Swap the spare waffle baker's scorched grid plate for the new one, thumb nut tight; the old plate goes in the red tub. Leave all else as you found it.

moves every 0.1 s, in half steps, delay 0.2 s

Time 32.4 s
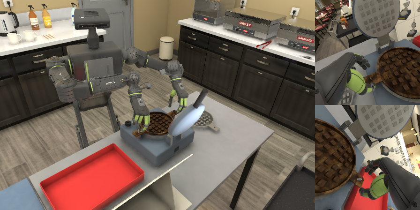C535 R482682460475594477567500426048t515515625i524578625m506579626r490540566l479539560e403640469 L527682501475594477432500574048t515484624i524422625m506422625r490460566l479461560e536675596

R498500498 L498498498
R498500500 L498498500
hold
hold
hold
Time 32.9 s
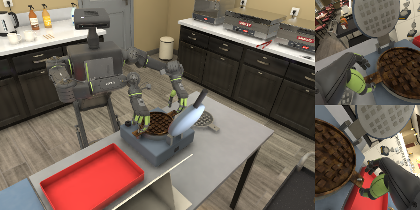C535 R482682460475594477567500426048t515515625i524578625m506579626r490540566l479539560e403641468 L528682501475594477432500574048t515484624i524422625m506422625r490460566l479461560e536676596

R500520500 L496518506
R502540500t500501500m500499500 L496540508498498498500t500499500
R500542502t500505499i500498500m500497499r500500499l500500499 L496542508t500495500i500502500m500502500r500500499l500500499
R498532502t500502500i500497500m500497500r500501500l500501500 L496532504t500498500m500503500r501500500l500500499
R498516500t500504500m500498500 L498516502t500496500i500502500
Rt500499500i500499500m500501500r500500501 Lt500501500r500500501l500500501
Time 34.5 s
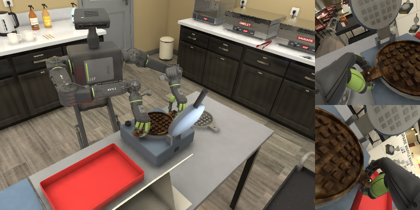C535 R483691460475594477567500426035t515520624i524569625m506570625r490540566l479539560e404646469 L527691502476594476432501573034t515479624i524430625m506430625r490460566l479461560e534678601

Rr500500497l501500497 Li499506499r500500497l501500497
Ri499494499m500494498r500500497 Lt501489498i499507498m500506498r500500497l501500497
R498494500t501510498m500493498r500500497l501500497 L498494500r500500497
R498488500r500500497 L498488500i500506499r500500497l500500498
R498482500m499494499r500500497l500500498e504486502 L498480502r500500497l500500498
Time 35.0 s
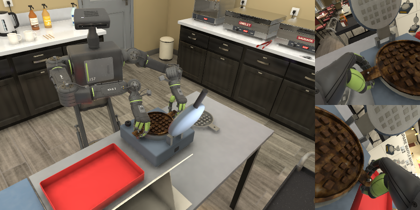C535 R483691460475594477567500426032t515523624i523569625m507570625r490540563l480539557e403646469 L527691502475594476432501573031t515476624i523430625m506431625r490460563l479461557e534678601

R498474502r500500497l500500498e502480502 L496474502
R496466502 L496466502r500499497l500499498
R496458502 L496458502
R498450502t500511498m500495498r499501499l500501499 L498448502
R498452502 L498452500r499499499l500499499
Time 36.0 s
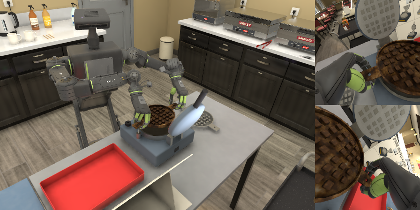C535 R483679460475594477567500426031t515522624i523568625m506569625r490541557l478541552e404639469 L527679502476594476432501573031t515477624i524430625m506431625r490459557l478459552e536674596

hold
R496494502 L496494502
R494494502 L494494502
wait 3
R468494468 L468496470
R440494436 L440496436
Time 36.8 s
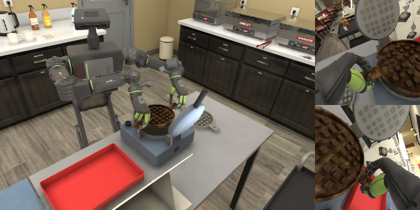C535 R483679460475594477568500426031t515522624i523568625m506569625r490543556l478542551e403639469 L527678502476594476432501573031t515477624i524430625m506431625r490457556l478458551e536674596

R423496419500500500500e422504465 L423494417
R423498419e424502471 L425496419
R429496425e427500477 L427496425
R430494430e427504481 L430496428500500500500
R430492428e429506486 L431494426t502489498
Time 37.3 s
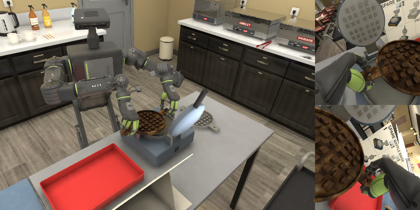C535 R466679442475594477568500426031t516522624i523568625m506569625r490543556l478542551e384640461 L511679484476594476432501573031t515477624i524430625m506431625r490457556l478458551e532679568

R429496425e435506490 L429496423
R429500425e436506494 L427500425
R429500425e440508496 L429502425
R432504428t499511497e446510499 L430508428
R434512430e450510501 L434514430
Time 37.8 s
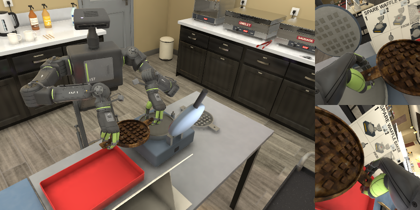C535 R448679422475594477568500426031t515522624i523568625m506569625r490543556l478542551e365641458 L492679464475594476432501573031t515477624i524430625m506431625r490457556l478458551e520679544

R436518434 L436520434
R438524436 L438524436
R442530438 L442530438
R444534440 L444536438498502500500
R445536442 L446540440
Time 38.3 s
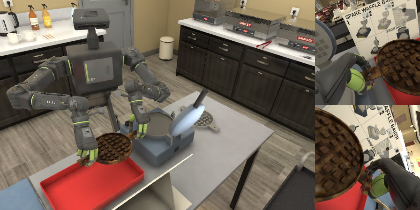C535 R431684404475594477568500426031t515522624i523568625m506569625r490543556l478542551e355645459 L476684446475594477432501573031t515477624i524430625m506431625r490457556l478458551e508678531

R447538443 L447542445
R447540445 L447542445
R451536449e496514502 L451538449e450484469
R470520470498502500500e500506500 L470522470e473482480
R490504493e504502498
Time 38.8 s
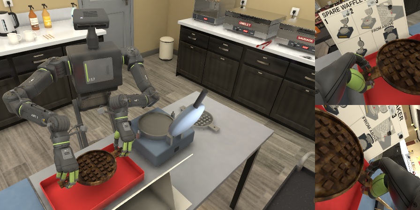C535 R415697386475594477568500426031t515522624i523568625m506569625r490543556l478542551e348651460 L459697428475594477433501574031t515477624i524430625m506431625r490457556l478458551e490678520

hold
L504494506
hold
hold
R502496504 L502496502
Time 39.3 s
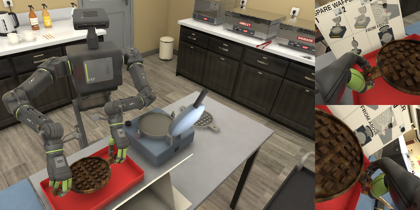C535 R412699383475594477567499426031t515522624i523568625m506569625r490543556l478542551e348651460 L457699425475594476433501574031t515477624i524430625m506431625r490457556l478458551e490677520

L504496504
hold
hold
hold
hold
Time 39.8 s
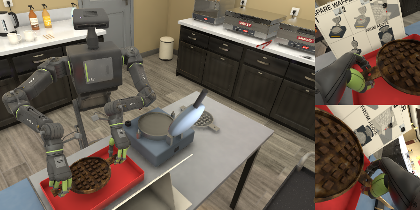C535 R412699383475594477567499426031t515522624i523568625m506569625r490543556l478542551e348651460 L457699425475594476433501574031t515477624i524430625m506431625r490457556l478458551e490677520

R504524504500498500500 L502526504500498500500
R506554504 L504556506
R504570504 L504570506
R504562504500500500500 L504562504
R502546506 L502548506
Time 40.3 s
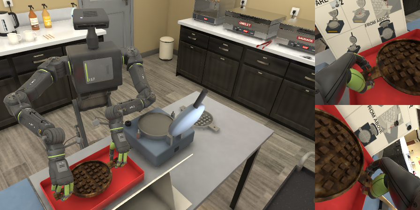C535 R413707384475594477568500426031t515523624i523568625m506569625r490543556l478542551e349654460 L457708425475594476432501573031t515477624i524430625m506431625r490457556l478458551e489680521

R500530504t500508499i500496500m500496499 L500532504t502491498i499504499m500504499
R500514504t500503500i500499500m500499500 L500514504t501497500i500501500m500501500
Rt500499500i500501500m500501500 L502504504t500501500i500499500m500499500
R502496502t500497500i500503500m500503500 Lt500503500i500497500m500497500
Rt500495500i500505500m500505500 Lt500505500i500495500m500495500
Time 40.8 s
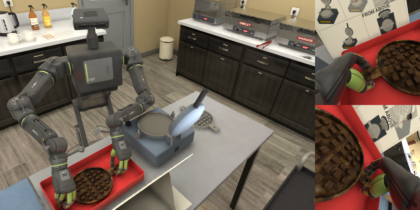C535 R413718384475594477568500426034t515521624i524570625m506570625r490543556l478542551e350660461 L458717425475594476432501574033t515478625i524429625m506431625r490457556l478458551e488686524

Rt500494500i500507500m500507500r500500503l500498504 Lt500507500i500493500m500490501r500502504l501502502
Rt500496500r500499504l500499503 Lt500505500i500495500m500489501r500501503l500501503
Rr500498507l501498505 Lm500490501r500502506l501502505
Ri500501500m500501500r500499504l501499503 Lm500492501r500500504l500501503
Ri500501500r500501503 Lr500500504
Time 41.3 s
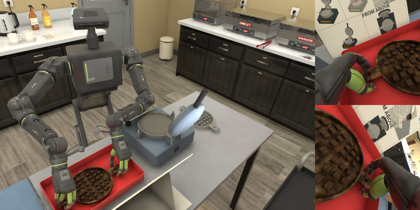C535 R413718384475594477568500426047t515515624i524577625m506578625r490541561l478540554e351660461 L458718425475594476432501573048t515485625i524422625m507422624r490459560l478460554e488686524

R502498504r500500502l500500502 Lm499495502r500500502l500500502
Lr500500502
Rl500500502 Lr500500502
Rr500499501l500500502 Lm500497502l500500502
Rr500499501 Lr500501501
R502482502r500499501 L502488502r500501501
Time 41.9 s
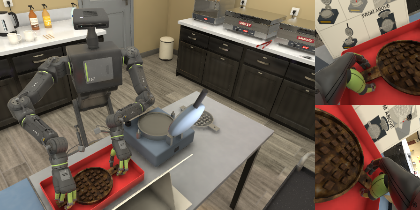C535 R413718384475594477568500426048t515515624i524578625m506578625r490541564l478539558e351660461 L457717425475594475432502574050t515485625i524422625m506420625r490459565l478460558e488686524

R502454502e496476496 L502460502m500497501l501500501e507478488
R498428508e488464497 L498432508m500501500e511468485
R495416520e482466499 L497418518m500504499
R492412534e470464504 L492412532
R487410547 L489410545
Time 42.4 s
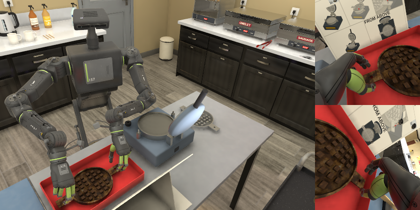C535 R413707385475594477568500426048t515515624i524578625m506578625r490540566l478539559e349656460 L457708426475594476432501573050t515485625i524422625m506419626r490460566l479461560e490682522

R484410557 L485410555
R484408559 L484408557e514468493
R484410561 L486408557e529444492
R484408561 L486406557e537420490
R489430547 L489428545e527430492
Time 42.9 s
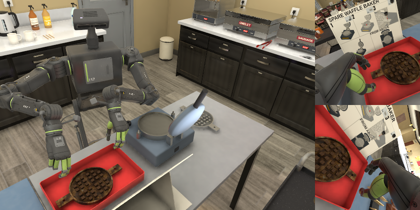C535 R409684398476594476568499426048t515515624i524578625m506578625r490540566l478539560e339646463 L454684439475594475432501573049t515485625i524422625m506421626r490460566l479460560e494676521

R497464524 L495464524e512464497
hold
hold
hold
R523496544t500489500i500512500m500512500 L535496522498512496500e547484525
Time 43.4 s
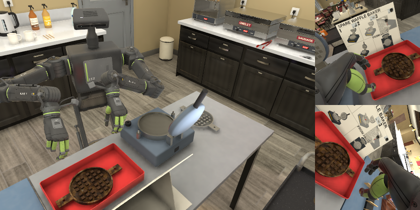C535 R407672405475594477568499426048t515515624i524578625m506578625r490540566l478539560e334641464 L452673446476594476432501573049t515485625i524422625m506421626r490460566l479460560e500663520

R545494585 L569494542499524490500e585484553
R560492604 L591492552499528488500e586494565
R560494602 L587494550497528488500e574504569
R554498598 L583496547497528488500e569504574
R550498595 L581496545499528488500e563506578
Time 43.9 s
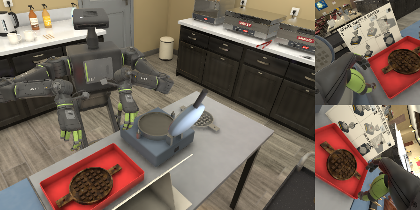C535 R417672422475594476568499426070t515505624i524590625m506589625r490540566l478539560e337640463 L467672454479595479445506583049t515485625i524422625m506421626r490460566l479460560e514661529

R552496595 L581494547499528488500e553514579
R556496598 L583494547499528488500
R556496600 L583496547499528488500
R550496591 L577496545499526488500
R531496556 L548496529499516492500
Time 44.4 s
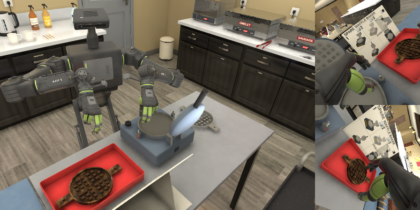C535 R433671450475594476568499426071t515504624i524590625m506590625r490540566l478539560e355636459 L491672467486597482473514595049t515485625i524422625m506421626r490460566l479460560e532663555

R509498521 L515496511
hold
hold
hold
hold
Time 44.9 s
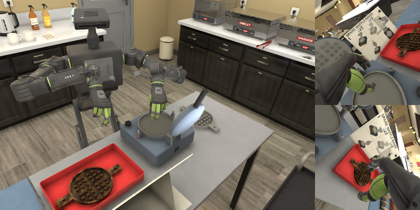C535 R437671457475594477568500426071t515504624i524590625m506590625r490540566l478539560e362635459 L498671471488598482480515597049t515485625i524422625m506421626r490460566l479460560e535663561

B500503501
B498511506
B496522512
B495534519
B493544524
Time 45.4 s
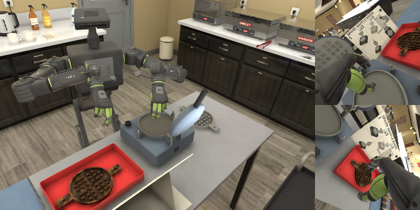C535 R442672460476594477569500427071t515504624i524590625m506590625r490540566l478539560e367636461 L502671474489598483478515597049t515485625i524422625m506421626r490460566l479460560e539663566

B491552528
B490556530
B490558532
B490557532
B491554530
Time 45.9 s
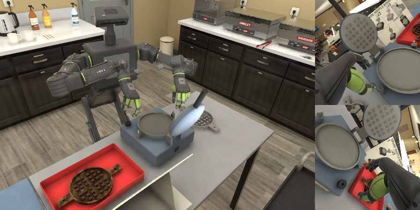C535 R477671482478594474576500435071t515504624i524590625m506590625r490540566l478539560e402635475 L535671503490598481468515594049t515485625i524422625m506421626r490460566l479460560e561663597

B492549526
B493541522
B495531517
B497520511
hold
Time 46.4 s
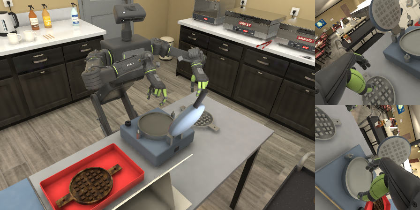C535 R504671503480594472582500442071t515504624i524590625m506590625r490540566l478539560e426636488 L560671529492598480460515590049t515485625i524422625m506421626r490460566l479460560e576663623

hold
hold
hold
hold
hold
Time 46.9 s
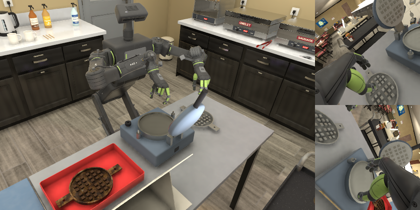C535 R506671505481594472582500443071t515504624i524590625m506590625r490540566l478539560e432636491 L562671532492598480459515590049t515485625i524422625m506421626r490460566l479460560e579663628

hold
hold
hold
R528504534504504496500 L515508485501522490500
R560510568511510491500e583498523 L536518472501546480500
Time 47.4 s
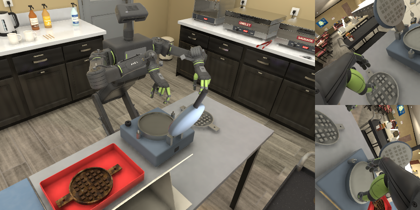C535 R507671506481594472582500443071t515504624i524590625m506590625r490540566l478539560e432636491 L563671532492598480459515590049t515485625i524422625m506421626r490460566l479460560e579663629

R575514583513512489500e590484532 L546524469501554476500
R573512583511512489500e590484540 L546524469501554476500
R569512582511512489500e587494544 L542522469500554474500
R567516580513512489500e579488547 L540522466500556474500
R566524574513510489500e571492549 L540526466500556474500
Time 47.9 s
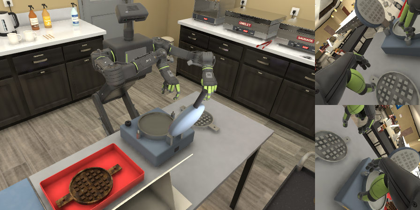C535 R526675526487598483576499435071t515504624i524590625m506590625r490540566l478539560e456633500 L574678524504598483507517598049t515485625i524422625m506421626r490460566l479460560e578664625

R564536570511510489500 L538530466501554476500
R556552564511510491500 L538540464502554474500
R549564553511510491500 L538550464500554474500
R539574545509508491500 L530566466499546478500
R534578538506506492500 L520576469501538482500
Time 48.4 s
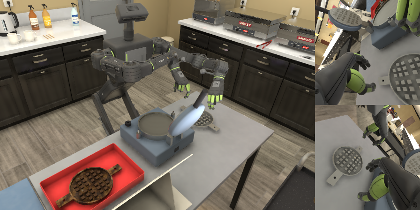C535 R542685544494600493569500428071t515504624i524590625m506590625r490540566l478539560e471636510 L585687515516597479553509584049t515485625i524422625m506421626r490460566l479460560e576663614

R530582536506506492500 L512584475501530484500
R528578532506506492500e518574527 L507578478499522488500
R515548519 L503548488500512494500
R504514506 L498514496
R498498500500500498500
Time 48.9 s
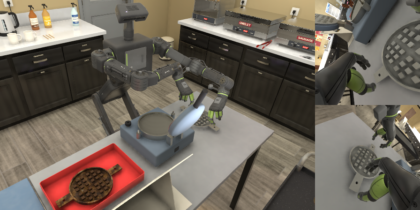C535 R551707553499600500565500424071t515504624i524590625m506590625r490540566l478539560e479652519 L591707507521594474576501565049t515485625i524422625m506421626r490460566l479460560e568667600

hold
hold
hold
R496498498
R494498496
hold
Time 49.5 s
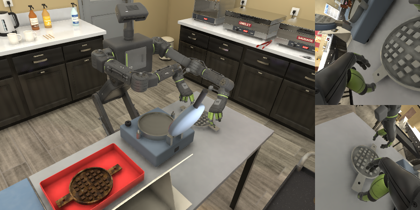C535 R552707553500600500565500424071t515504624i524590625m506590625r490540566l478539560e480654519 L591708507522594474576500565049t515485625i524422625m506421626r490460566l479460560e567667599

hold
hold
R500516502e500526504 L500516502498500498500
R500536502e500544508 L500534500
R500542500e498544508 L498538500
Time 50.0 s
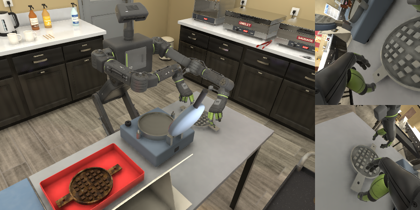C535 R551708553500600500565500424071t515504624i524590625m506590625r490540566l478539560e479654519 L591708507522594474576500565049t515485625i524422625m506421626r490460566l479460560e567667599

R498532500t500501500 L496530500m500501500
R496528500t501506500i500498500m500498500 L498526502t500495499i500502500m500503499r500500499l500500499
R498522500t500502500i500497500e498524506 L498520502t500497500m500503500r499500500l500501500
R498512500t500504500m500497500 L496510502t500496500i500502500m500502500r500500499
Rt500499500i500499500m500499500 Lt500501500i499500500m501500500r500500501
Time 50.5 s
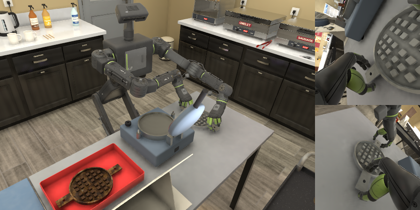C535 R552718553500600500565500424067t515507624i524589625m506589625r490540566l478539560e478663520 L591717507523594474576500565045t515483624i524423625m506423625r490460566l479461559e566671599

Lt499500500i500501500m500500499
Ri500495500m500495500 Lt500495500i500506500m500506500
Lt500499500i500501500m500501500r500500499
Ri500495500m500495500 Lt500494500i500502500m500503500l500499499
Rt500501500i500495500m500495500 Lt500496500i500505500m500505500l500499500
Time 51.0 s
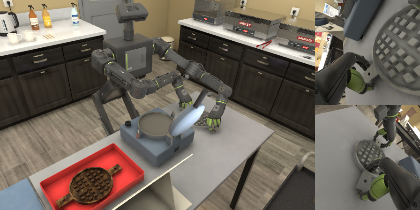C535 R552719553500600500565500424064t515506624i524584625m506585625r490540566l478539560e478665521 L591718507523594474576500565038t515479624i524427625m506427625r490460567l479461560e566671598

Rt500502500i500499500m500499500 Li500505500m500505500
Rt500506500i500498500m500498500l501500499 Lt500501500i500505500m500499500r500500501
Rt500511500i500496500m500496500r500500497l501500497 Lt500496499i500501499m500501499
Rt501512500i499494500m500495500 Lt500491498i500502499m500504498r500499498l501500498
Rm500494499r500500497l501500497 Lt501487498i499504499m500506499r500500497
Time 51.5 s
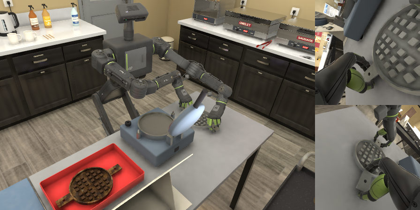C535 R552719553500600500565500424060t515508624i524582626m506583625r490540565l479539558e478665521 L591718507523594474576500565034t515478624i524430625m507429625r490460566l478460560e566671599

Rt501512500i499493500m500493499r500500497l501500498 Lt501488498i499505499r500500497l501500497
Ri500493499r500500497l500500498 Lt501489498m499506499r500500497
R498496502r500500497l500500498 L498494500r500500497l500500498
R498490502 L498488500r500500497l500500498
R498482502r500501498l500501498 L496480500m500506498r500500497l500500498
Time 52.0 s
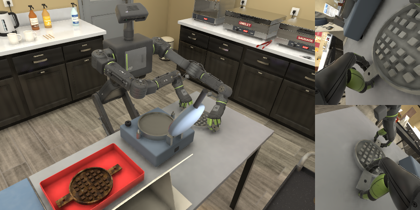C535 R552719553500600500565500424059t515509625i524582625m506583625r491540560l479539554e478665521 L591718507523594474576500565032t515476624i523430625m506429625r490460562l479460556e566671598

R498474502 L496472500
R496466502 L496464502r500499497l500499498
R496460500t500511499r499501499l500501499 L496460502
R498470500 L498470502
Lr500499499l500499498
